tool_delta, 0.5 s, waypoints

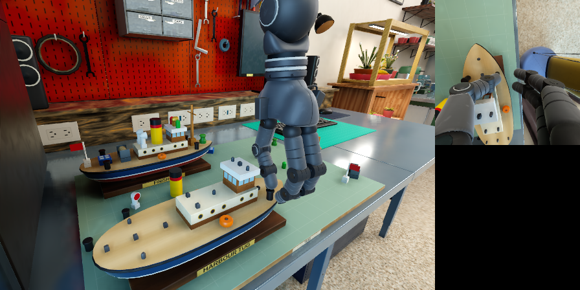R 116 197 323, 8 100 -6, 41 -9 -91, 23, tips 0 -25 178, 15 22 178, -15 21 178. Camera 1174, 1 36 93, 100 -3 0

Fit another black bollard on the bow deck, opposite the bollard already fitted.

R536491489500500500501t500500499i500499499m500500500
